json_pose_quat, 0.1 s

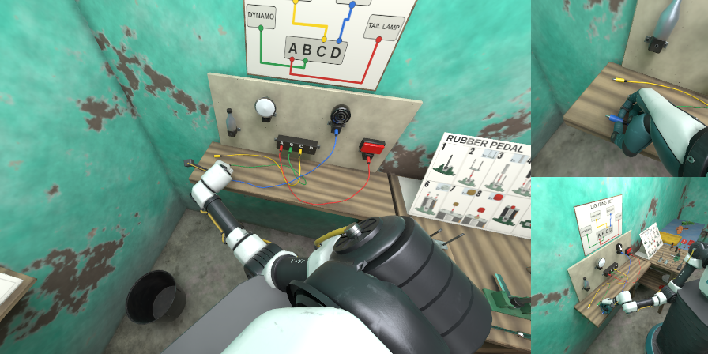R 603 -248 -4, 36 19 -91, 57 -82 6, 0, tips 19 35 105, 19 56 107, 7 44 66, -10 40 59, -21 39 53. Base. Head -41 48. Camera 69 -54 639, 48 -43 -76, -65 -76 2
{"arm": {"position": [0.603, -0.248, -0.004], "rotation": [0.037, -0.931, -0.299, -0.208], "gripper": 0.000, "thumb": [0.019, 0.035, 0.105], "index": [0.019, 0.056, 0.107], "middle": [0.007, 0.044, 0.066], "ring": [-0.010, 0.040, 0.059], "little": [-0.021, 0.039, 0.053]}, "base": [0.000, 0.000, 0.000], "head": [-0.709, 0.839]}

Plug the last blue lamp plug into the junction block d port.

{"arm": {"position": [0.598, -0.253, 0.015], "rotation": [0.037, -0.935, -0.279, -0.216], "thumb": [0.019, 0.043, 0.102], "index": [0.020, 0.048, 0.103], "middle": [0.007, 0.044, 0.064], "ring": [-0.010, 0.040, 0.058], "little": [-0.020, 0.039, 0.053]}}
